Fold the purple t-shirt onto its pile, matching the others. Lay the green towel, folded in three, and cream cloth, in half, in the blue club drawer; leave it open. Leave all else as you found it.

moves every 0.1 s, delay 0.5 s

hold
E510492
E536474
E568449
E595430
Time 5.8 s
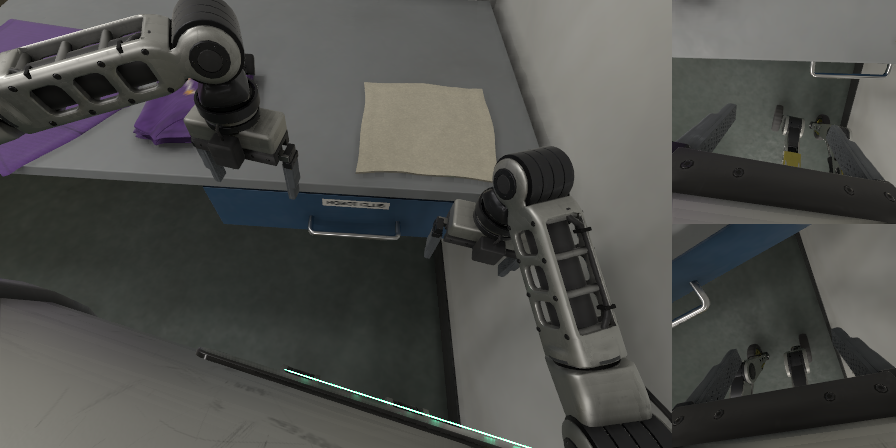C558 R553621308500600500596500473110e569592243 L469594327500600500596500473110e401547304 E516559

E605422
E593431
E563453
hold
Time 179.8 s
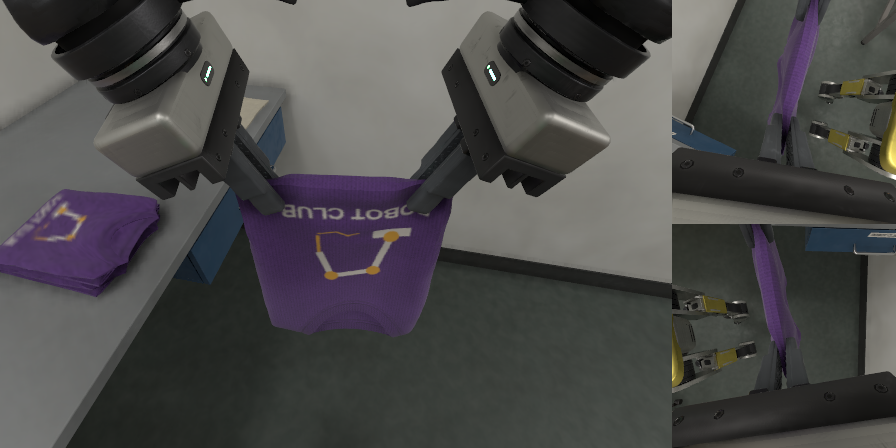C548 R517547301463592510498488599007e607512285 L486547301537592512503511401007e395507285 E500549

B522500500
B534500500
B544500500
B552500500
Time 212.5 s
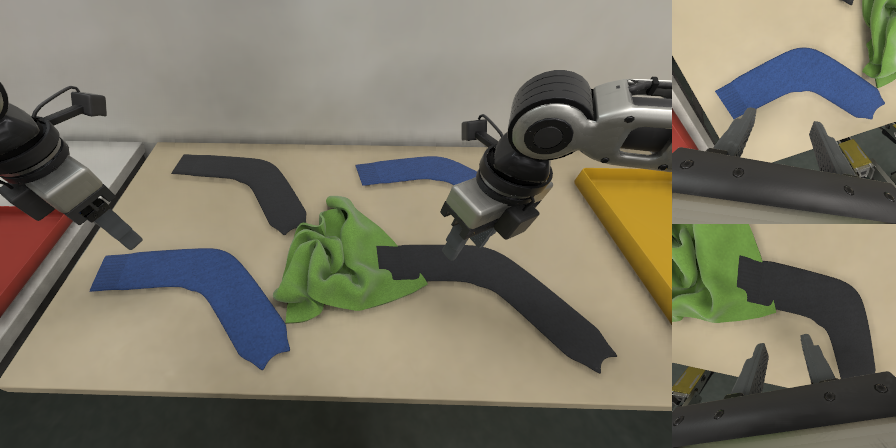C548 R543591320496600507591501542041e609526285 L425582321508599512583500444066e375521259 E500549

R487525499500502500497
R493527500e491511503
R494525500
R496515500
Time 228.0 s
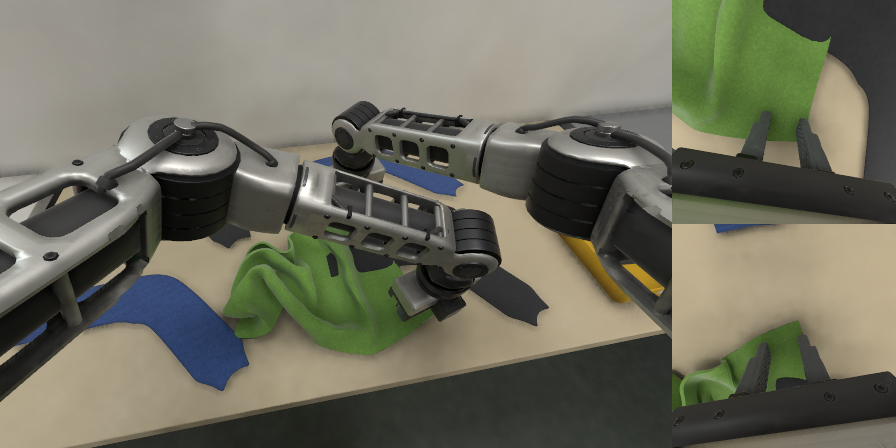C548 R503619362494599513590500544034e555546305 L531621312493599514590500545032e467541302 E500549

hold
hold
R500501500500500500495 L500501500500500500497
R500502500 L500502500
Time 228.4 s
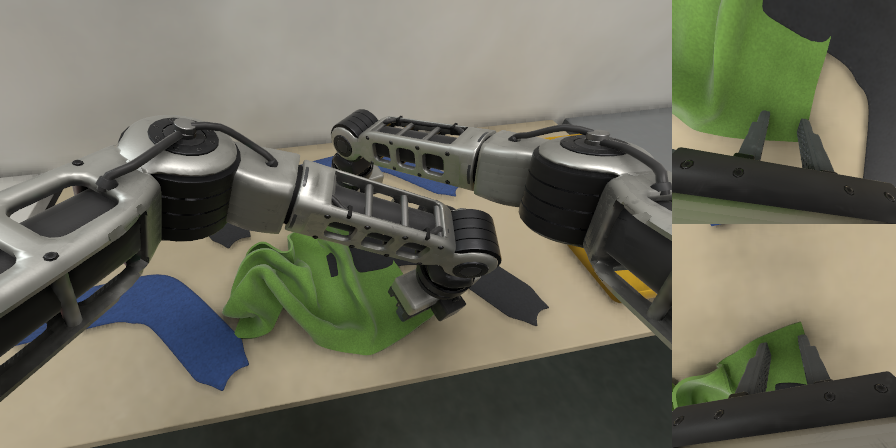C548 R503620362494599513590500544034e555547305 L531621312493599514590500545035e467541302 E500549

R500503500
R500503500 L500502500
R500503500500500500495 L500503501499500500495
hold
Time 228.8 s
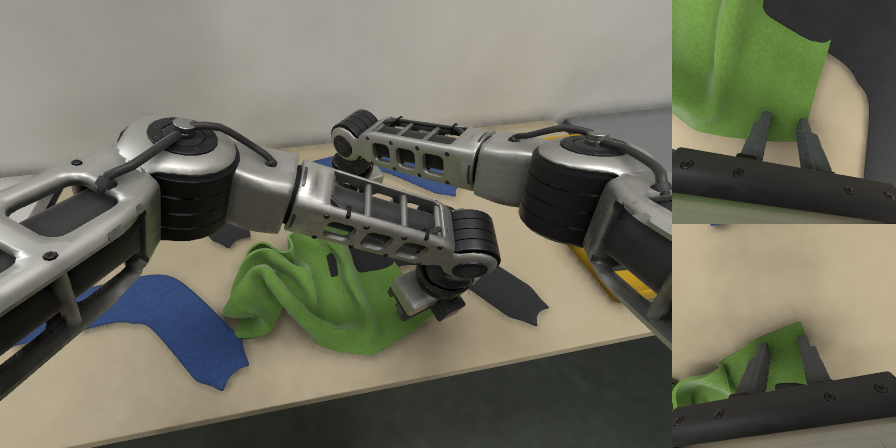C548 R503620362494599513590500544034e555547305 L531621312493599514590500545029e467541302 E500549

R500503501 L500502501500500500500
R500504501
R500504500500500500495 L500503500500500500495
hold
hold
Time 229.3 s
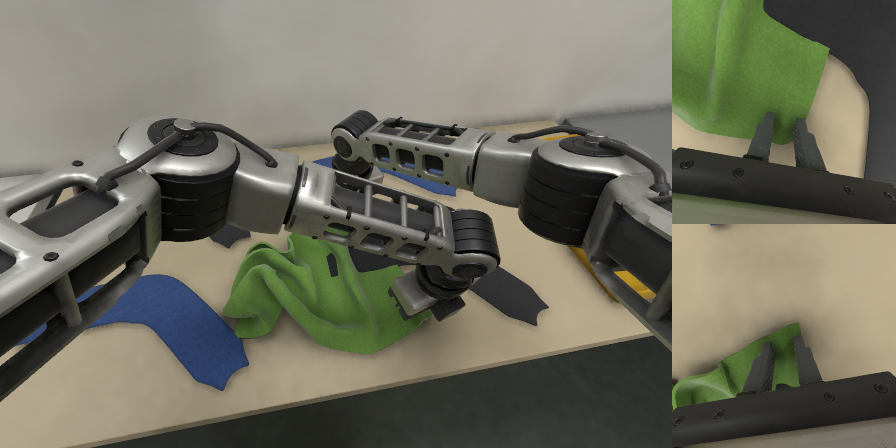C548 R503621363494599513590500544024e555547305 L531621312493599513590500544024e467542302 E500549

hold
R501503500500500500495 L500503500500500500495
hold
R500504500
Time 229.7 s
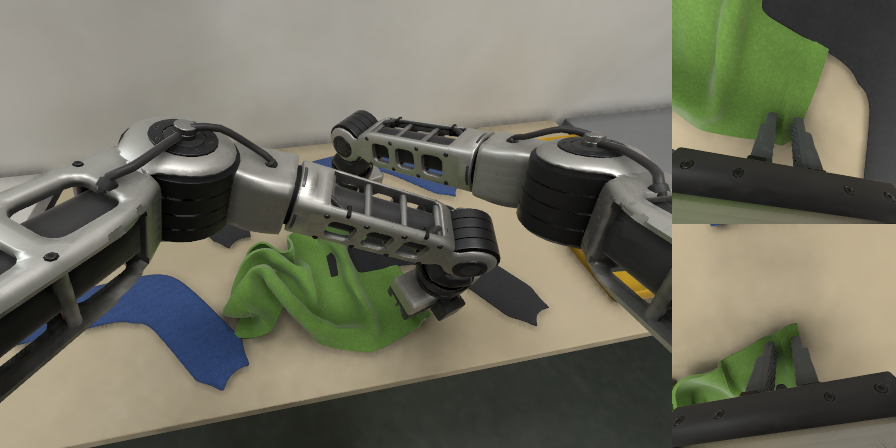C548 R503621363494599513590500544020e555547305 L531621312493599513590500544019e467542302 E500549

L500502500
R501504500500500500495 L500502500500500500496
L500503500
L500503500500500500497
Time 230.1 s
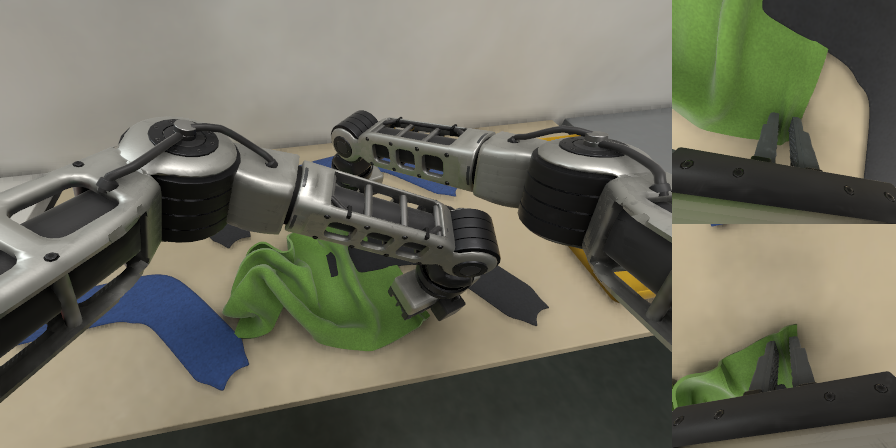C548 R503621363493599514590500544015e555547305 L531621312493599513590500544014e467542302 E500549

R501503500
R501504500500500500495
R501504500500500500495
hold
hold
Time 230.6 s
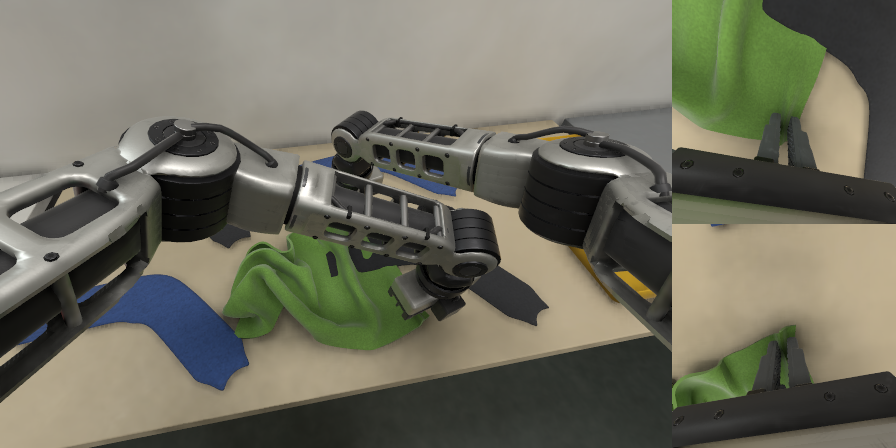C548 R503621363493599514590500544010e555547305 L531621312493599513590500544010e467542302 E500549

hold
R501504500499500499490
hold
hold
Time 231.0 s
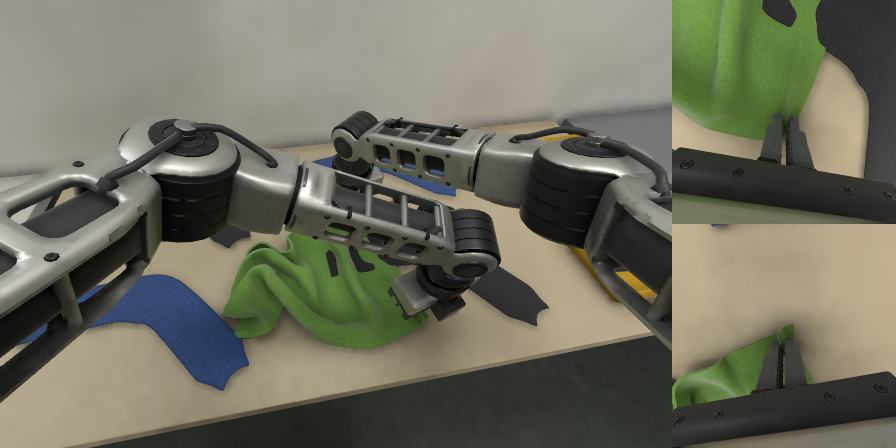C548 R503621363493599514590500544005e555547305 L531621312493599513590500544007e467542302 E500549

R501503500500500500500
hold
hold
R500504500
hold
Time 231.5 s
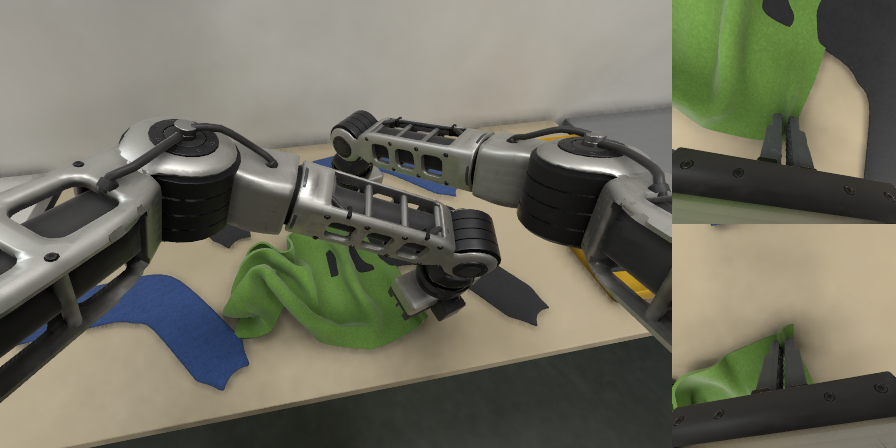C548 R503621363494599513590500544004e555547305 L531621312493599513590500544007e467542302 E500549

hold
R501503500
hold
hold
R501504500
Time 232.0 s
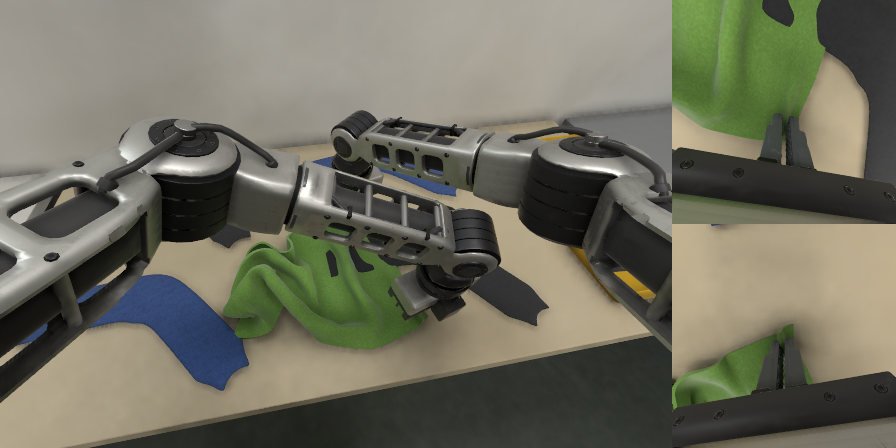C548 R503621363494599514590500544004e555547305 L531621312493599513590500544007e467542302 E500549

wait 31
L499503501
hold
hold
hold
hold
hold
hold
hold
hold
hold
hold
hold
hold
hold
hold
hold
hold
hold
hold
hold
hold
L500500501
hold
hold
L500501500
L500501500500500500506
hold
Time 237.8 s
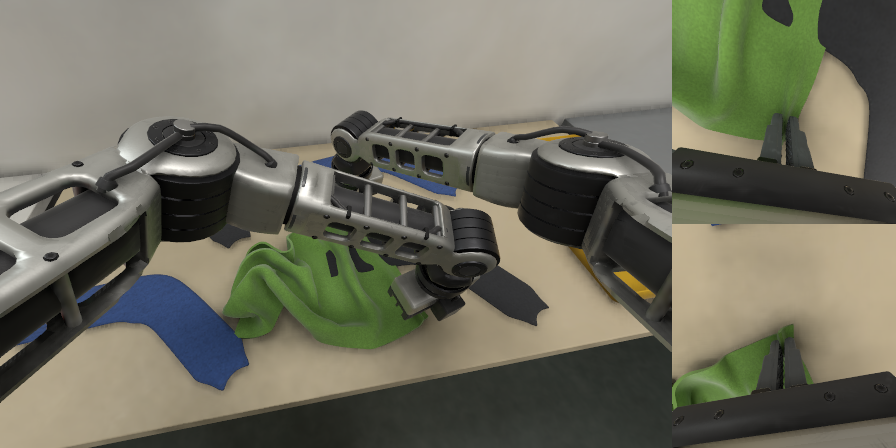C548 R503621363494599514590500544004e555547305 L531621312493599513590500544007e467542302 E500549

hold
hold
hold
hold
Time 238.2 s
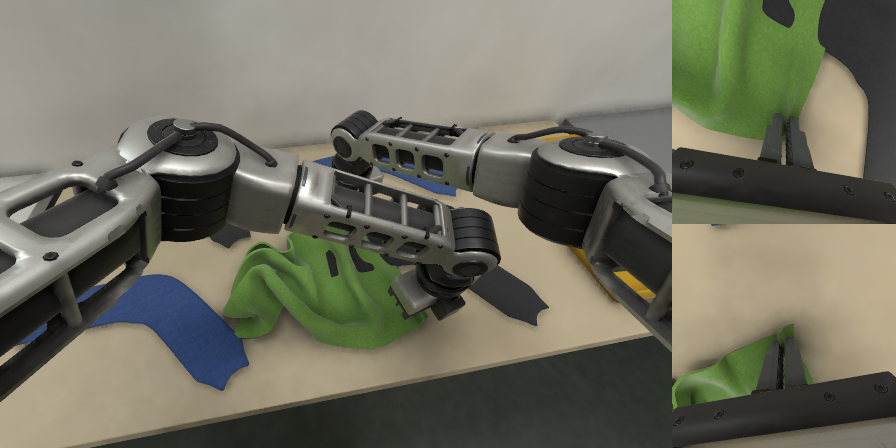C548 R503621363494599514590500544004e555547305 L531621312493599513590500544012e467542302 E500549

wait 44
L500501500500500500494
L500501500500500500494
hold
hold
hold
L500501501500500500490
hold
hold
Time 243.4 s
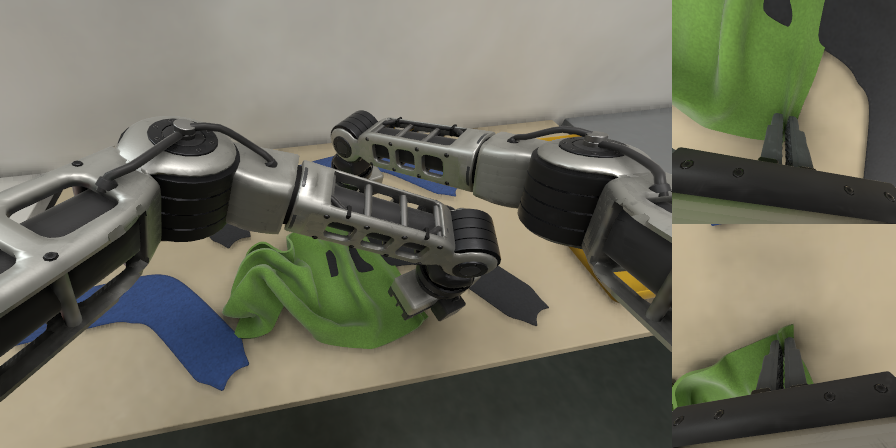C548 R503621363494599514590500544004e555547305 L531621312493599513590500544006e467542302 E500549

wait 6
R501499501498505500500 L494497499498505499500
R501494502497510499500 L487492497497510499500
R501489502497513499500 L484489497497512499500
R500486501497513499500 L485487496497513499500
R501486502497512499500 L486487496497513499500
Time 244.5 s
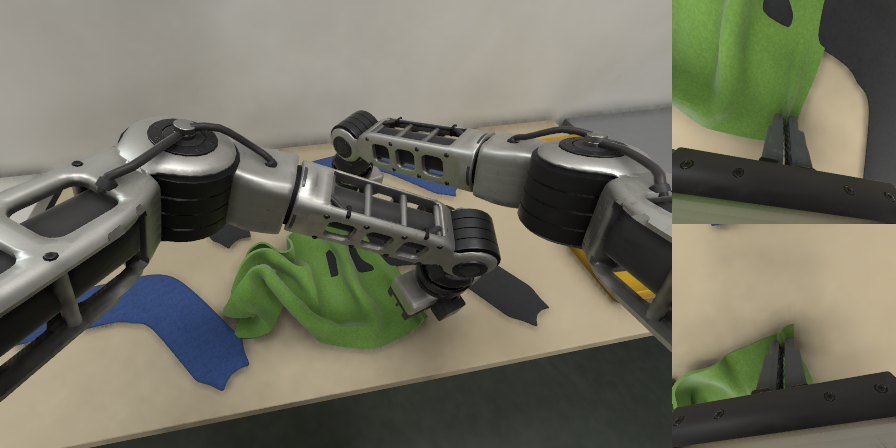C548 R503621363494599514590500544004e555547305 L531621312493599513590500544004e467542302 E500549

R500487502497512499500 L485487496496512499500
R501487501497513499500 L485488497496512499500
R501487501497513499500 L485487497497512500500
R502485499499512500500 L483485497499513501500
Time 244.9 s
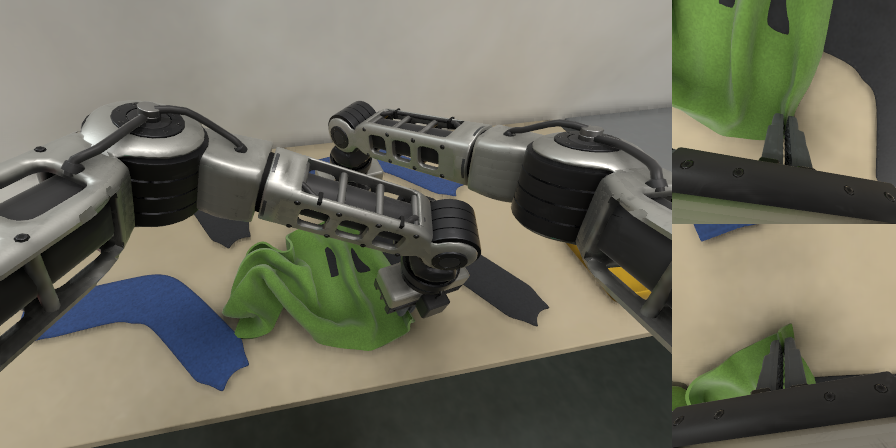C548 R504617363496599510595500531004e553546305 L526617310497599510595500531004e461539304 E500549

R503483497501512501500 L480483498501513501500e481484502
R504482496501513501500 L479483498501513501500e480482502
R504482496501513501500e516490502 L478483498502513502500
R504483496501513501500 L478483498502513502500
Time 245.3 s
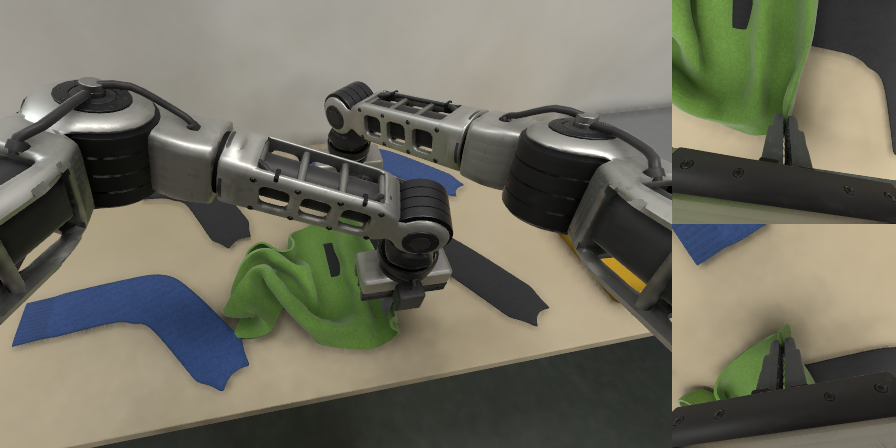C548 R504612363499600506599500513004e550543305 L519611309500600506599499513004e452536306 E500549

R503481497502513502500 L479481499502513502500
R503484496502513501500 L479483498501513502500
R504482497502513501500 L479482499501512502500
R504482496502513501500 L479482499502512501500
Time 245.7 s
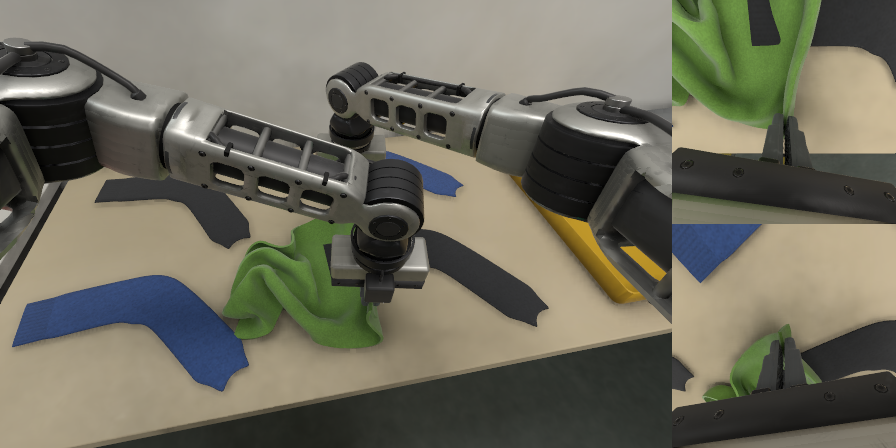C549 R506603362500600507600501492004e556538307 L510603308500600508600501492004e441527307 E500549

R504482496501513502500 L479482498502513501500
R504482496501513502500 L479482498501513502500
R504482496502513501500 L480483499501513502500
R503482496502513501500 L480483499502513502500
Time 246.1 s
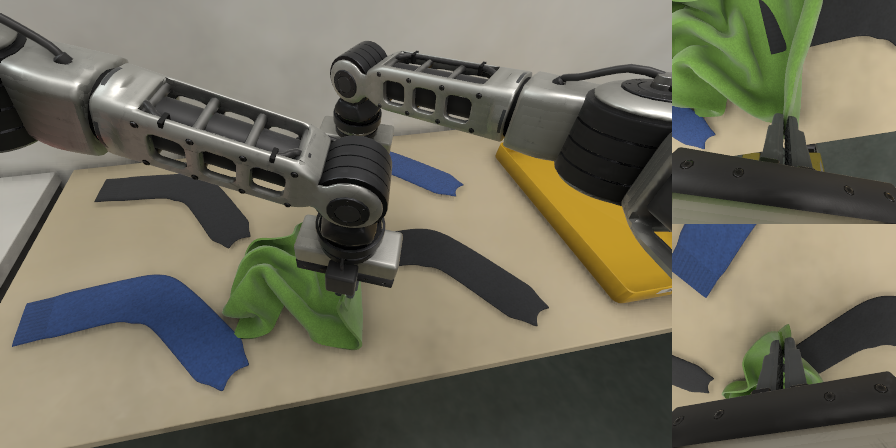C548 R507596361499599511596504473004e561535307 L500595307499599510596504473004e432521306 E500549

R504482496502513501500 L480482499502513502500
R507482496503513502500 L483482503503513502500
R510482496504513503500e518489497 L488482509504513503500
R510482495505513504500 L490482512505513504500
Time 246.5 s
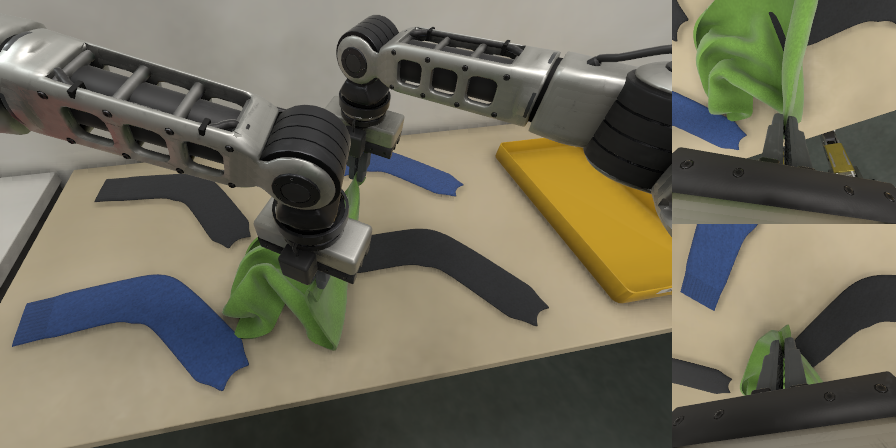C548 R509589359499599513590506457004e565532307 L492588306499599513590506458004e424517304 E500549

R510482495505513503500 L491482511505513504500
R511482495505512503500 L490482511505512504500e492486493
R511482495505513503500 L491482511506512503500
R511482495505513504500 L491482511506513503500
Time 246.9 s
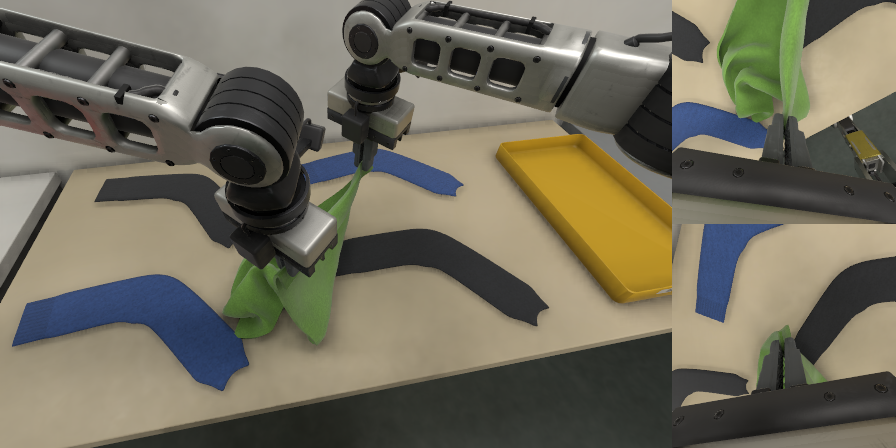C548 R512579357499598518578512439004e572527306 L484579308500598518579511439004e414511299 E500549

R510482495505513504500 L491482511505513504500
R510482495505513503500 L491481512505513504500
R510483496504512503500 L491483511505512503500
R507489498503508502500 L494489507503508502500
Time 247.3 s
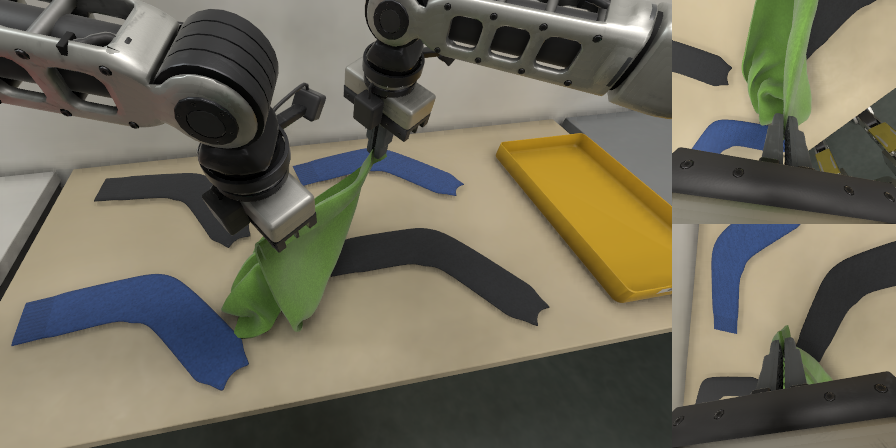C548 R516572355499597526565521427004e579524304 L480572313499597526565520427004e410506296 E500549

hold
hold
hold
hold
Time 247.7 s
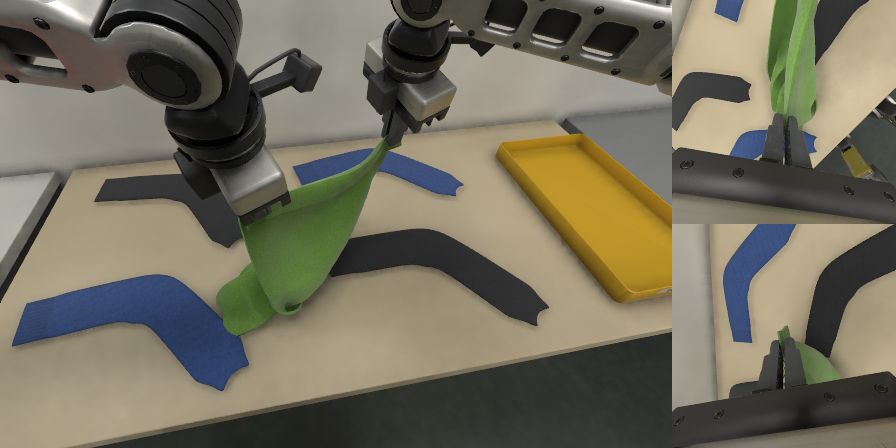C548 R520565353499595533550529419004e584522302 L477564317499595532551528419004e406503293 E500549

hold
hold
hold
hold
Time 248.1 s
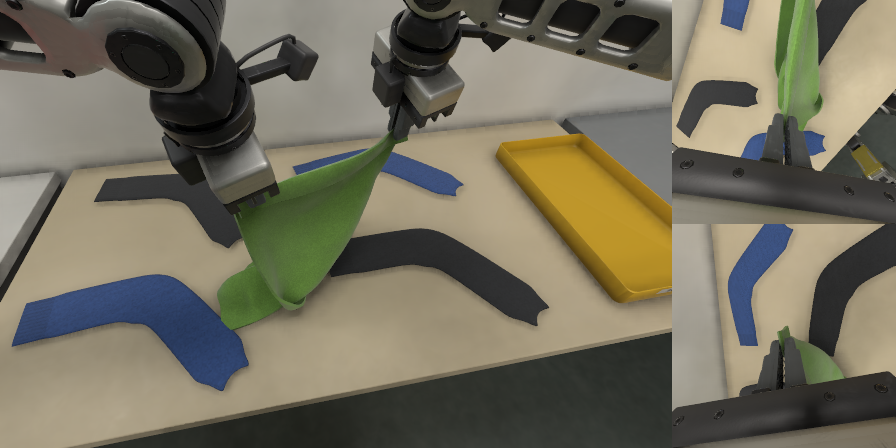C548 R521563353500594534546531417004e585521301 L476563318500594534547530417004e405503291 E500549

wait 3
R502490497503504502500 L498490505503504503500
R504479494505509505500 L497480510506509505500
R506474493506511506500 L497476512507510506500
R505476493506510506500 L496476512507510506500
R505477494507510506500 L496476512507510506500
R505476494507510506500e509489493 L496476512506510506500e499488493
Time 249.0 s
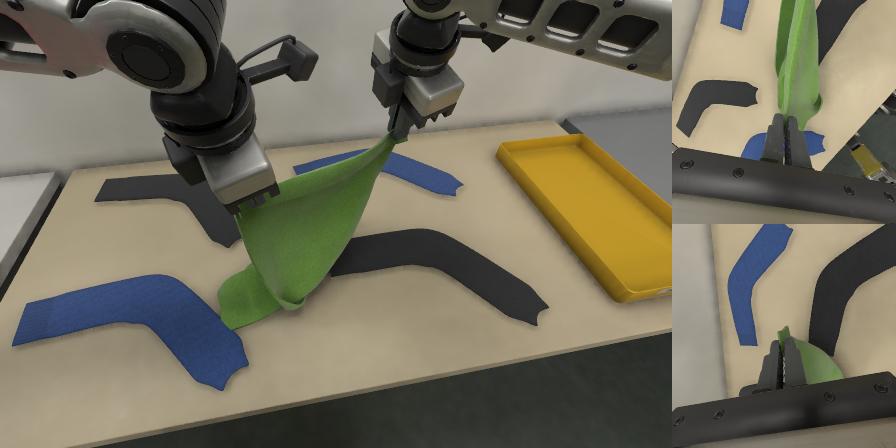C548 R521563352500594535546531417004e586520301 L476562318499594534546531417004e405502291 E500549

R505475494506510506500 L496476512506511507500e499488493
R505476494506510506500 L496477512507511506500e498490493
R505476494506511506500 L497477512507510506500
R505476494507510505500 L497475512507510506500
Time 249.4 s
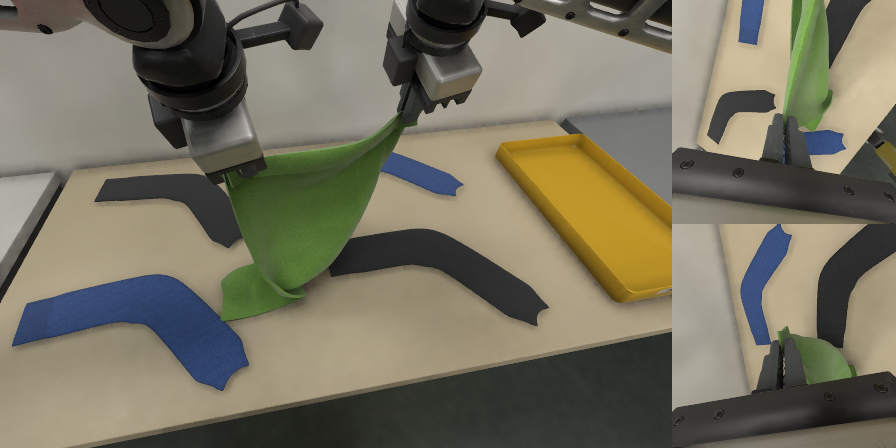C548 R523554350497591542532541414004e590518299 L474553323497590542532541415004e404499290 E500549

R504473495509509503500 L498472512509509503500
R502470497511507501500 L498470512511507500500
R500468499512507499500 L498469511512506500500
R500468499512507499500 L499468511513507499500
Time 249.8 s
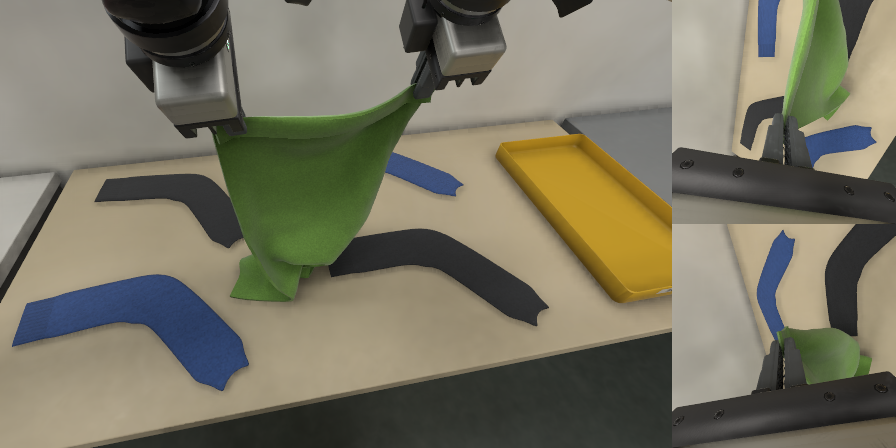C548 R525543347496586551515551415004e594514296 L473543328497586551515551415004e403494287 E500549

R501468498512507499500 L500468511513507499500
R501467498512506499500e494482497 L499468511512506499500
R501467499513506499500e493481496 L499467511512506499500
R501468498513507499500 L499467511513507499500e492498490
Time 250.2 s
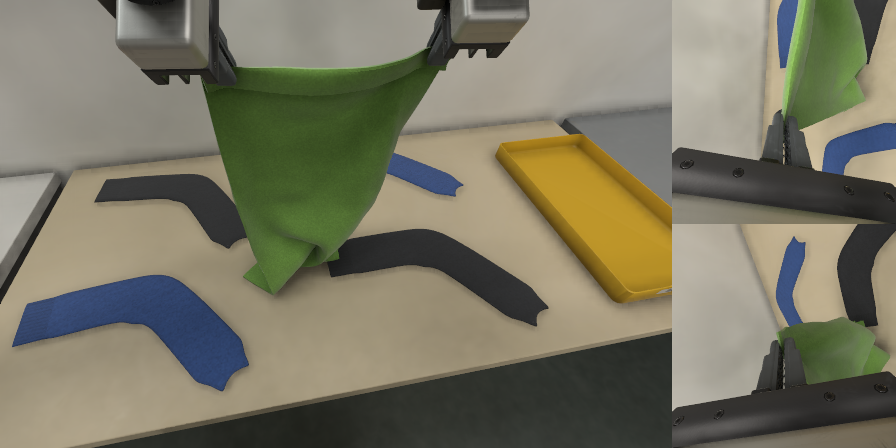C548 R527532345500578562502562422004e595509294 L471532333500578562502562422004e401492283 E500549

R501468498512507499500 L499467511513507499500e492498490
R501469498511506499500e491490500 L499470510511506499500
R501481499507504499500e493497502 L499481506507504500500
R500494500
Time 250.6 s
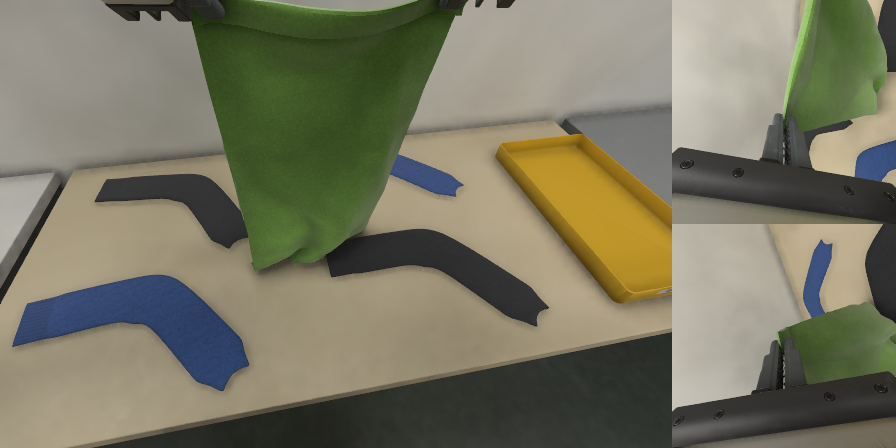C548 R527517344507566575495575434004e592502294 L471518338508566575496575434004e398491280 E500549

R500500500501500500500 L500499500501500500500
hold
hold
hold
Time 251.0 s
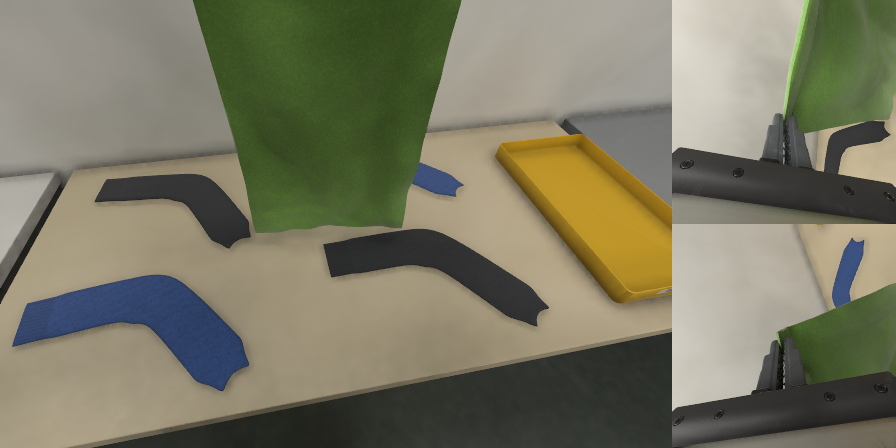C548 R528503343516552584491586449004e588496293 L471504343516552584491586449004e395491276 E500549

hold
hold
hold
hold
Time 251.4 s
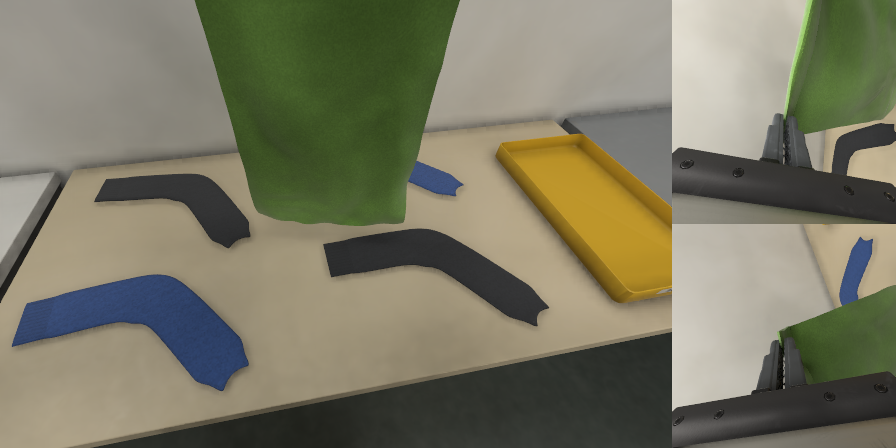C548 R528502343517550585491587451004e587496293 L471502343517550585490587451004e394491275 E500549

hold
hold
hold
hold
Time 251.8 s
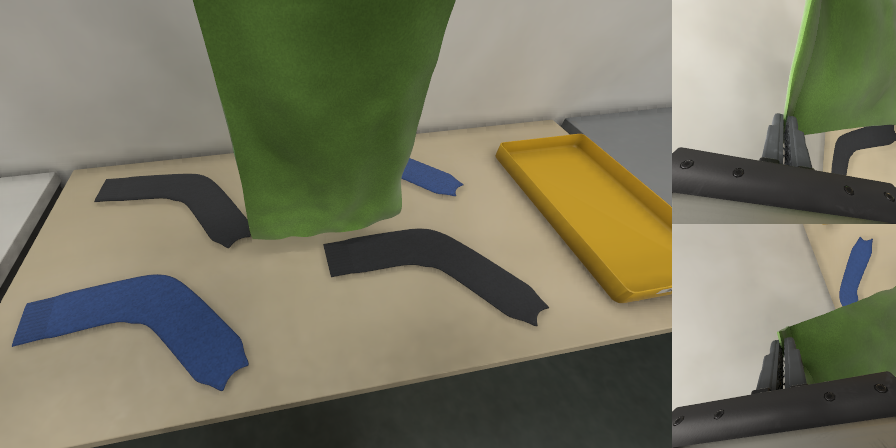C548 R528502343517550585491587451004e588496293 L471502343517550585490587451004e394491275 E500549

hold
hold
hold
hold
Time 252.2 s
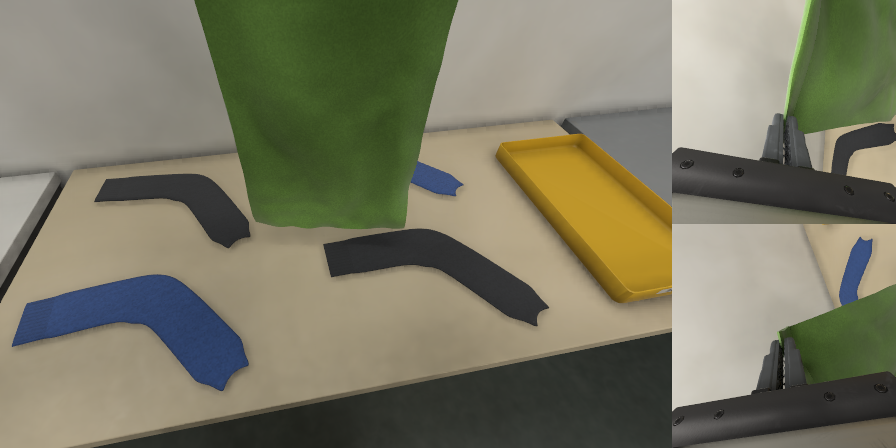C548 R528502343517550585491587451004e588496293 L471502343517550585490587451004e394491275 E500549

hold
hold
hold
hold
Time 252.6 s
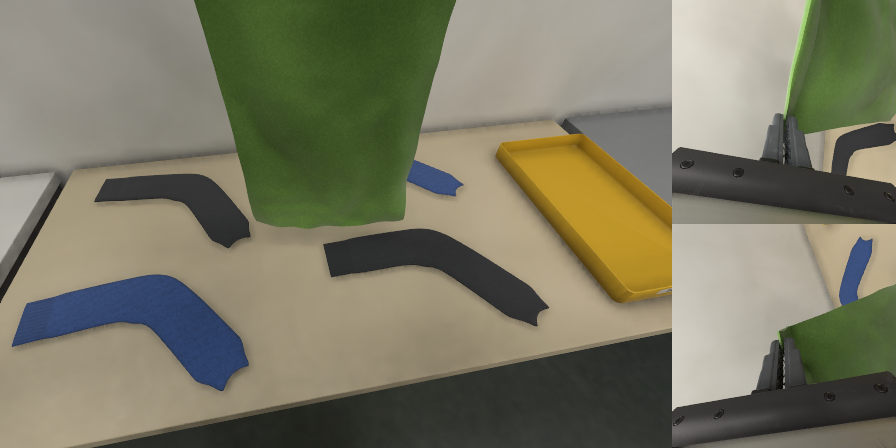C548 R528502343517550585491587451004e588496293 L471502343517550585490587451004e394491275 E500549

hold
hold
hold
hold
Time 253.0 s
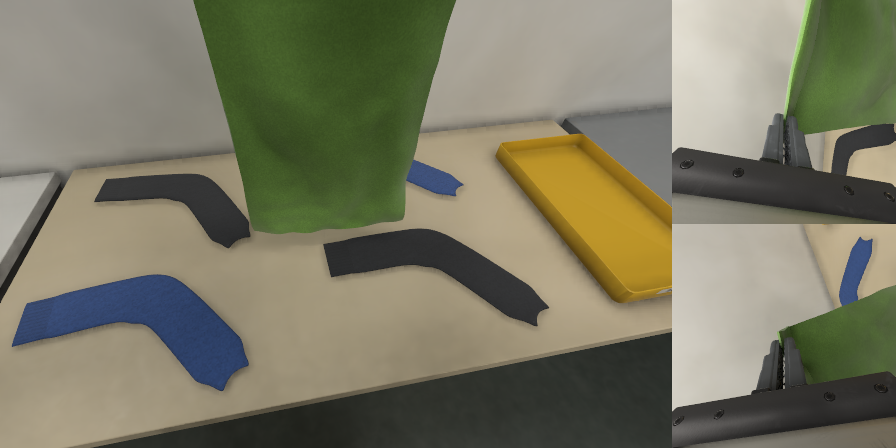C548 R528502343517550585491587451004e588496293 L471502343517550585490587451004e394491275 E500549

hold
hold
hold
hold
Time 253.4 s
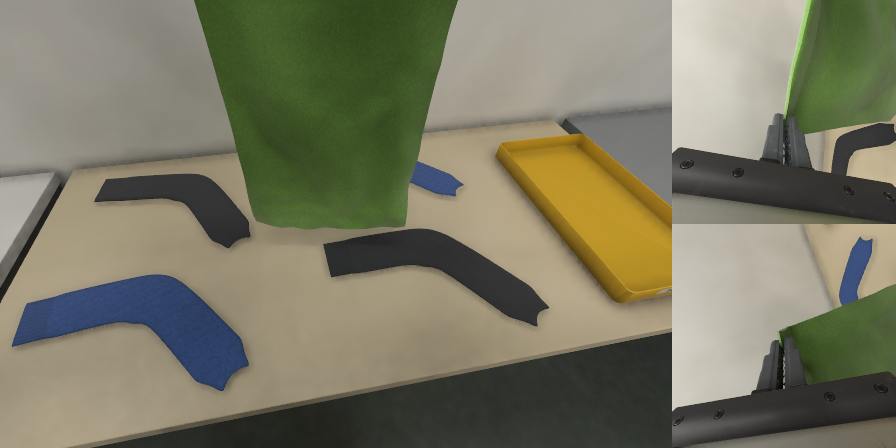C548 R528502343517550585491587451004e588496293 L471502343517550585490587451004e394491275 E500549

hold
hold
hold
hold
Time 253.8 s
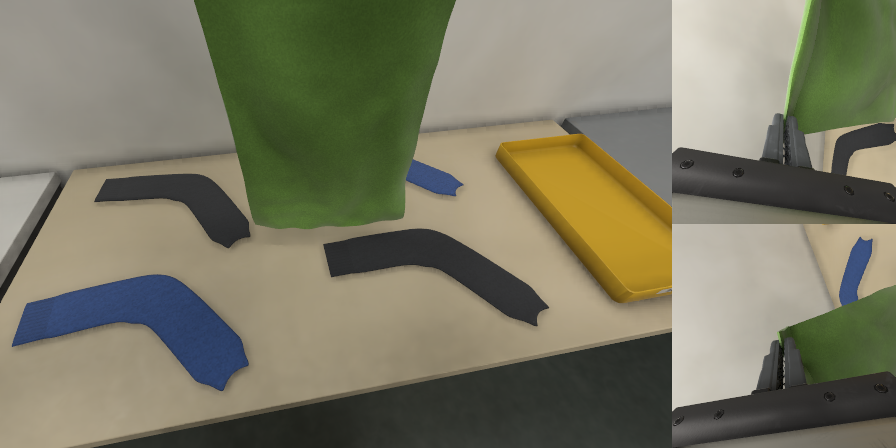C548 R528502343517550585491587451004e588496293 L471502343517550585490587451004e394491275 E500549

B499500499
B496500493
B492500483
B487500472
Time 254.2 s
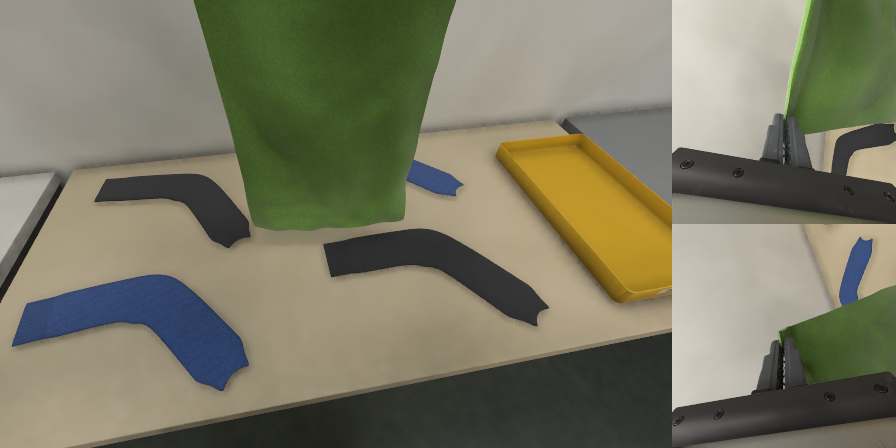C548 R528502343517550585491587451004e588496293 L471502343517550585490587451004e394491275 E500549

R502499499 L502499500 B482501463
B477501455
B473501447
B470502439
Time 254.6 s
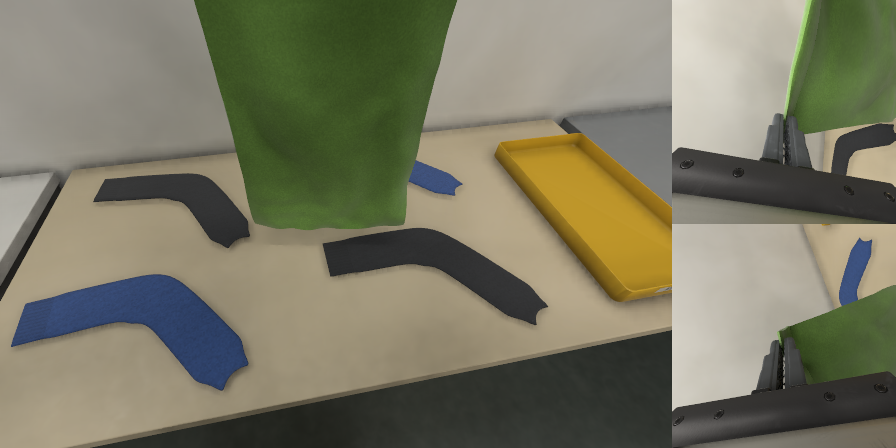C549 R528502343517550585491587451004e588496293 L471502343517550585490587451004e394491275 E500549

L501500499 B467502432
R500500500500501501500 B465502427
R501500499 B463503424
B461503422
